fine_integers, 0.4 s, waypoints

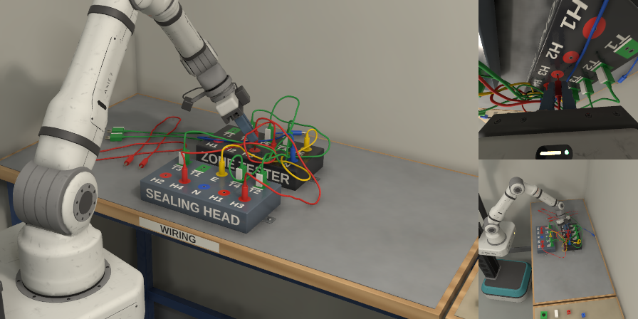R 654 106 88, 38 -40 -83, 72 70 -1, 11. Base. Camera -534 -1001 805, 65 63 -43, 70 -71 2
65357,10630,8802,10019,23869,-3145,1143,0,0,0

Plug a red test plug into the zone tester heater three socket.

65327,10625,8046,10026,23865,-3144,25,53,0,-1
